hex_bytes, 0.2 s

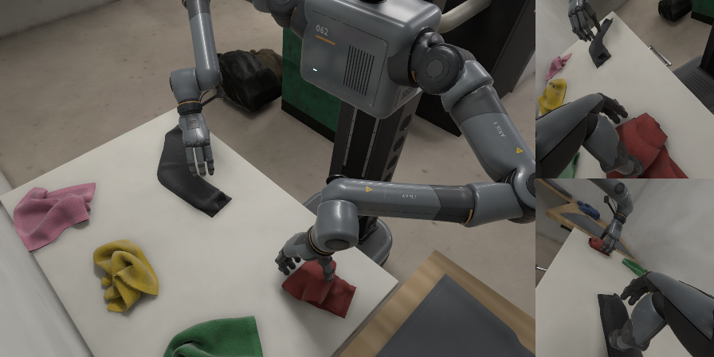R -170 751 736, 6 97 -24, 21 -25 -95, 57, tips 17 10 124, 27 83 125, 6 84 125, -16 84 121. L 96 781 435, 22 96 -18, 77 -29 -57, 75, tips 16 -1 124, 28 -93 125, 6 -93 125, -17 -93 121. Base. Camera 953, 0 74 67, 100 0 0

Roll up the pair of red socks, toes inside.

80080080080080080067E8008008008008008008008008008008008007FB7E888885180B80D25F8008168008037E98018007EA8007F87E7800800800800
